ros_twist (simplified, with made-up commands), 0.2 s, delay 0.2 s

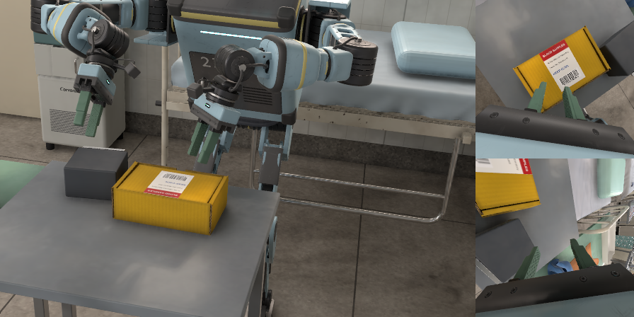R 681 -188 178, 68 1 -74, 74 1 68, 60. L 652 58 139, 28 -26 -92, -69 -72 -1, 33. Base. Camera 1903 420 762, -88 -19 -44, -24 97 5

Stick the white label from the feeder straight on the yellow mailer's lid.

right_twist: {linear: {x: 0.000, y: 0.000, z: 0.000}, angular: {x: 0.00, y: 0.00, z: 0.00}}
right_gripper: {position: 0.060}
left_twist: {linear: {x: 0.004, y: 0.195, z: 0.062}, angular: {x: 0.00, y: 0.01, z: 0.00}}
left_gripper: {position: 0.052}
cmd_vel: {linear: {x: 0.000, y: 0.000}, angular: {z: 0.00}}
